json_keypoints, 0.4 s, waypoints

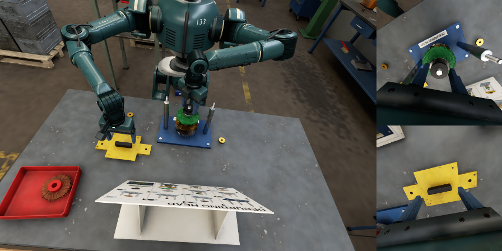R 546 -201 73, -1 0 -100, 0 -100 0, 89. L 419 57 176, 0 0 -100, 62 78 0, 49. Base. Camera 949 25 713, -63 5 -78, -7 99 12
{"right": {"points": [546.4, -201.4, 193.1, 545.6, -146.6, 73.2, 545.8, -255.9, 73.0]}, "left": {"points": [418.5, 56.4, 295.7, 440.4, 83.6, 175.8, 397.8, 29.7, 175.5]}, "base": [0.0, 0.0, 0.000]}

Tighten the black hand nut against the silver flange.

{"right": {"points": [546.6, -201.2, 193.1, 545.8, -146.4, 73.2, 546.0, -255.7, 73.0]}, "left": {"points": [418.8, 57.2, 296.2, 412.1, 90.3, 176.0, 426.5, 23.1, 176.4]}, "base": [-0.1, 0.0, 0.000]}
